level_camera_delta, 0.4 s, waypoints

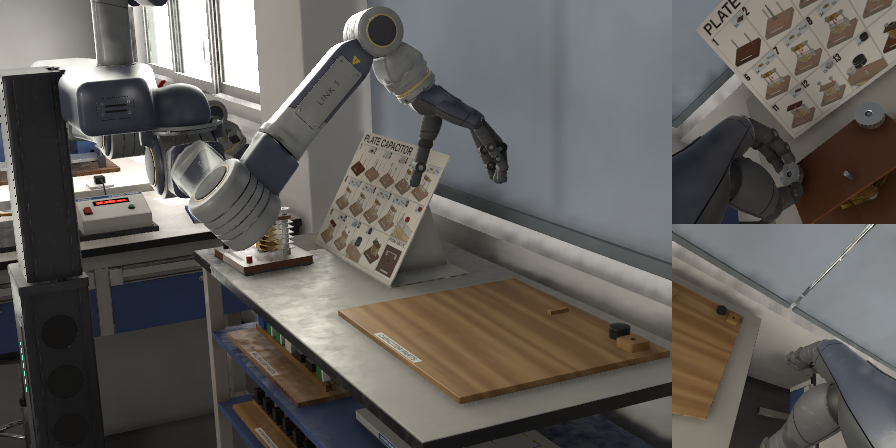R 156 291 1431, 0 100 0, 99 0 15, 96, tips 15 -12 123, 21 106 124, 4 106 125, -13 107 122, -28 104 102. L -196 515 2374, 0 100 0, -93 0 -37, 19, tips 18 -30 124, 24 -64 125, 7 -62 125, -10 -41 57, -22 -41 52. Base. Camera 651, -1 24 97, 100 5 0

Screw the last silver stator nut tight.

R500500500t500500500 L501500499500533500485t498469487i498516494m499515493r499498499l500500500 B500500500
